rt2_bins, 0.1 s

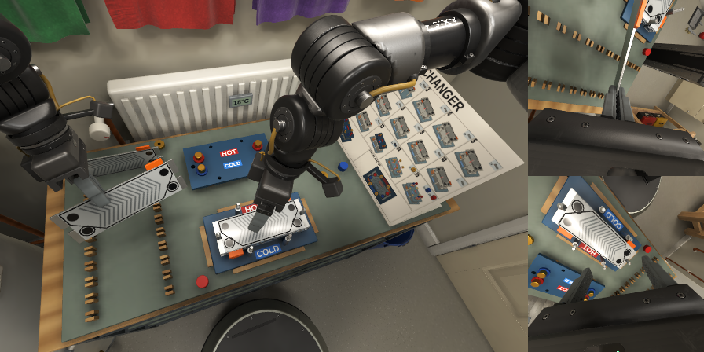R 425 -29 191, -10 23 -97, -82 53 21, 88. L 516 244 197, -40 -16 -90, -88 -21 43, 3. Base. Camera 268 73 638, 42 -25 -87, -32 -94 12

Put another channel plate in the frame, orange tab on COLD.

0 129 128 132 133 132 114 50 123 119 130 124 133 141 255 128 128 128
